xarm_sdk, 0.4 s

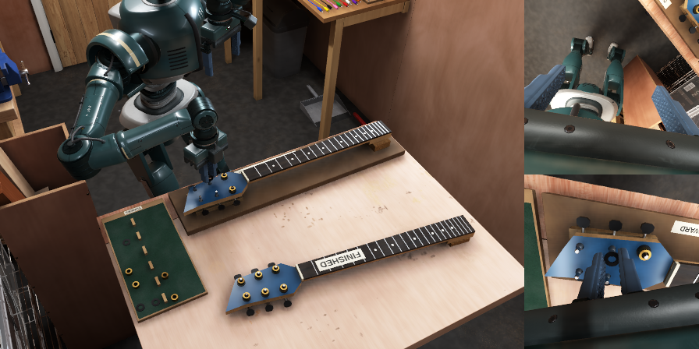R 390 -272 1051, 0 0 -100, 13 99 0, 18. L 284 -52 1245, 0 0 -100, 0 -100 0, 110. Base. Camera 1033 -986 2036, -38 58 -72, 83 56 0
right.set_servo_cartesian([389.9, -272.3, 1051.0, -179.8, 0.1, 172.4])
right.set_gripper_position(136)
left.set_servo_cartesian([284.2, -51.8, 1244.6, 180.0, 0.0, 0.1])
left.set_gripper_position(850)
base.move(0.0, 0.0, 0.0)

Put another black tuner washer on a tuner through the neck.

right.set_servo_cartesian([388.1, -271.0, 1045.1, -179.8, 0.1, 172.4])
right.set_gripper_position(74)
left.set_servo_cartesian([284.3, -51.7, 1244.6, 180.0, 0.0, 0.1])
base.move(0.2, 0.2, 0.0)
